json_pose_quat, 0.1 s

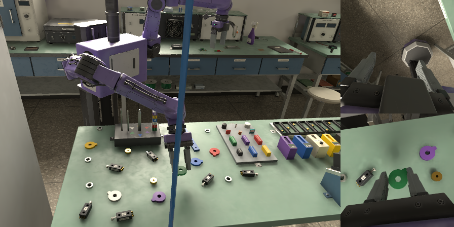R 708 -263 63, 50 -36 -79, -59 -80 -1, 43. L 418 413 324, 0 0 -100, 0 -100 0, 94. Base. Camera 1099 -852 698, -53 68 -51, 77 63 5
{"right": {"position": [0.708, -0.263, 0.063], "rotation": [0.100, 0.897, -0.297, 0.311], "gripper": 0.043}, "left": {"position": [0.418, 0.413, 0.324], "rotation": [0.000, -1.000, 0.000, 0.001], "gripper": 0.094}, "base": [0.000, 0.000, 0.000]}

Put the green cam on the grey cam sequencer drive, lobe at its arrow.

{"right": {"position": [0.645, -0.245, 0.117], "rotation": [0.112, 0.887, -0.326, 0.306], "gripper": 0.033}, "left": {"position": [0.417, 0.413, 0.325], "rotation": [0.000, -1.000, 0.000, 0.000]}}
